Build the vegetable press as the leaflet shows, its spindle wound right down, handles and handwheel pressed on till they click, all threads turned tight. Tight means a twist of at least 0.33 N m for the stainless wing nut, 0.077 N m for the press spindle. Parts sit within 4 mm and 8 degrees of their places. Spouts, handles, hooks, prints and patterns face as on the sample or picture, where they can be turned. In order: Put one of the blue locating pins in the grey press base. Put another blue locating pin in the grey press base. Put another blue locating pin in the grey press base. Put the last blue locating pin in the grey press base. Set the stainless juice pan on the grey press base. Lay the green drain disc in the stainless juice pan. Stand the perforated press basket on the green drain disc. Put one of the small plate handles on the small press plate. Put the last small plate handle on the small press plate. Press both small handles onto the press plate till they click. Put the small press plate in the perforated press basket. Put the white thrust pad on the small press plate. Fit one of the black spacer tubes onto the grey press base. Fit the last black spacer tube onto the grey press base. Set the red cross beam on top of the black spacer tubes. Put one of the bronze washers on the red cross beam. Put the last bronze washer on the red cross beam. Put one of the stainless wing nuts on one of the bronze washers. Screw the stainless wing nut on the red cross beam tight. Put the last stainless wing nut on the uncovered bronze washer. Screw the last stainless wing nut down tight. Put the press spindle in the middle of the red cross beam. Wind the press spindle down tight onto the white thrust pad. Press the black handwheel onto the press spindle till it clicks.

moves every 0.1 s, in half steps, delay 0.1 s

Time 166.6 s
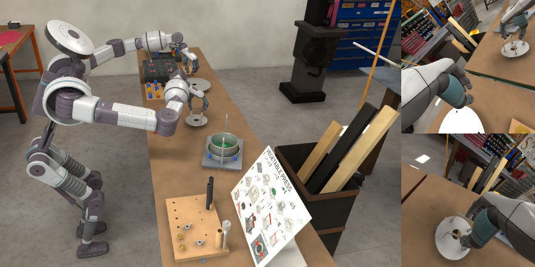C533 R501751721504600501600496492055t520519653i530595654m506593652e463713609 L489728816500600501411500546016t521460653i530424655m506424655e358687817

R502558499498500501500t502502501m500502505
R510532497499500516500m500500504
R515508497500500524500t503496502i500502500m500502504
R513498498502500520500t503491501i500505499m500506502
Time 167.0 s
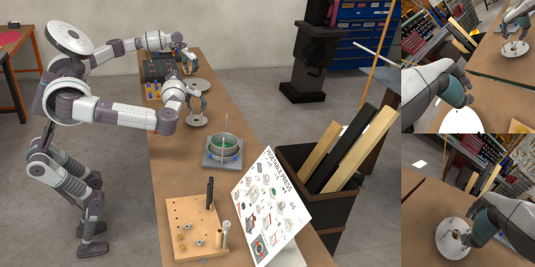C533 R499751722509600500599491492053t521523653i530596655m506597655e464713609 L489727816500600501411500546016t521460653i530424655m506424655e358687817

R503496498t502488501i500509500m500514502
R500496497t499488500i500511500m500519501e500492497
R499494498t498491499i500509500m500511498
R500494500m500503497
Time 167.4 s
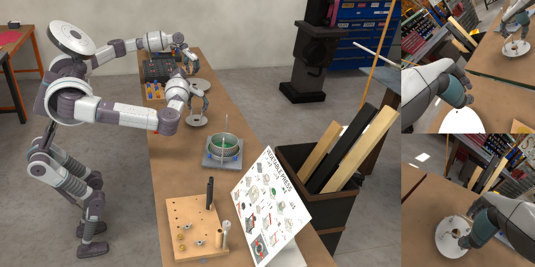C533 R501750721501600500600500492074t523511654i530604655m506607658e464712609 L490728816500600501411499546016t521460653i530424655m506424655e359687817

hold
R501500502m500498499
R500498500
hold
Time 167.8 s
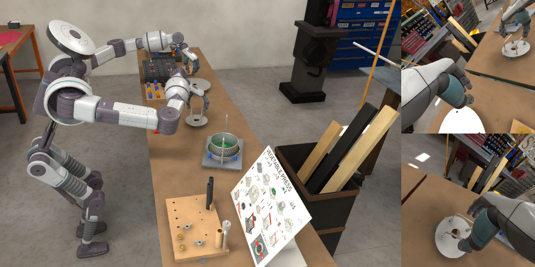C533 R500749721500600500600500492082t521507653i530609655m506610655e464711609 L490728817500600501411499546016t521460653i530424655m506424655e358687817

hold
R500502500
hold
hold
hold
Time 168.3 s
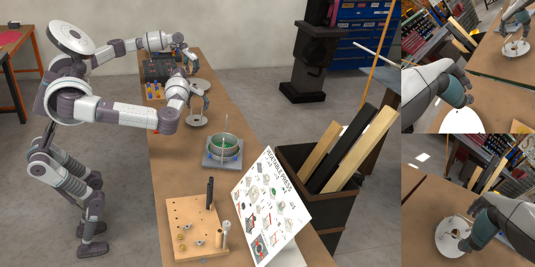C533 R500749721500600500600500492082t521507653i530609655m506609655e464711609 L490728816500600501411499546016t521460653i530424655m506424655e358687817

hold
R500502500
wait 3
R501514504
R500528507500498500500
R499534506
R500526503t500503500i500498500m500498500
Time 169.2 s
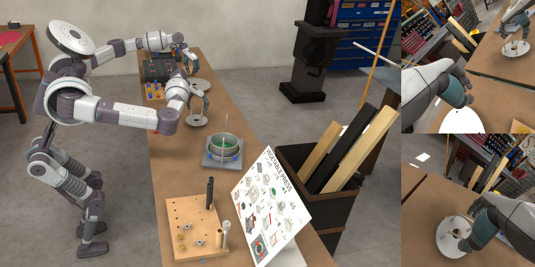C533 R500752722500600500600500493082t521507653i530609655m506609655e464712609 L490728816500600501411499546016t521460653i530424655m506424655e358687817

R500516500t500506500i500495500m500495500
R500508500
Rt500506500i500495500m500495500
Rt500505500i500495500m500495500
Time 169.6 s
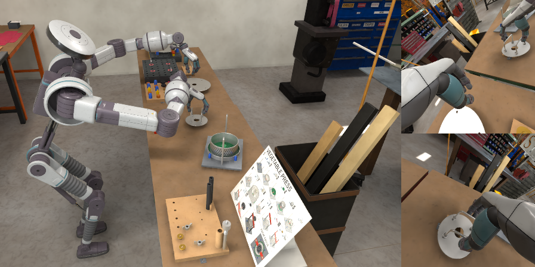C533 R501755722500600500600500493074t521511653i530605655m506605655e463715609 L490728816500600501411499546016t521460653i530424655m506424655e358687817

Rt500500501i500495500m500495500
Rt500499500i500499500m500495500
Rt500503500i500499500m500500499
Rt501508500i500497500m500500499
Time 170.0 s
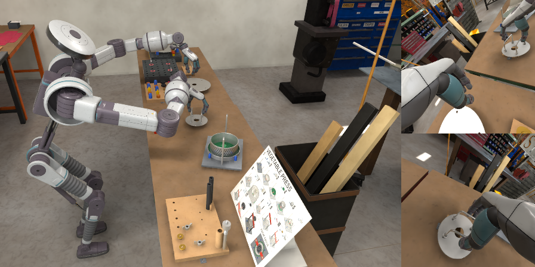C533 R501755722500600500600500493069t521512653i530602655m506601655e463715609 L490728816500600501411499546016t521460653i530424655m506424655e358687817

Rt501512499i500495499m500499499
Ri500494500m500497500
Rt500511499i500493500m500495500
Ri500492500
hold
R500494500
R500482500
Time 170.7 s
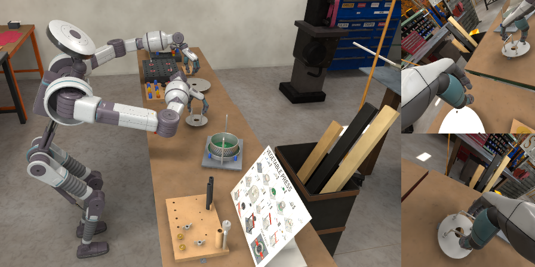C533 R501756722500600501600500493065t522515653i530601655m506601655e463715609 L490728817500600501411499546016t521460653i530424655m506424655e358687817

R501464494
R501444487e506468488
R502434464e507464468
R505432435e506466442
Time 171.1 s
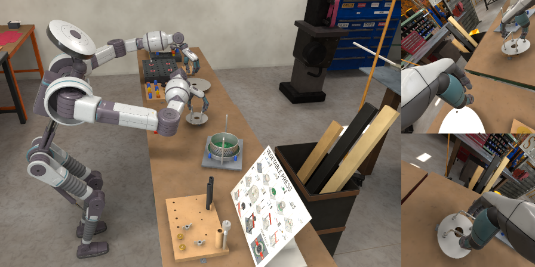C533 R501750721500600501600500493066t521515653i530601655m506601655e464712608 L490728817500600500411499546016t521460653i530424655m506424655e358687817

R510444410500502500500e501476421
R513456398e495482410
R511468394501502502500e490486406
R510478393500502503500e486490404
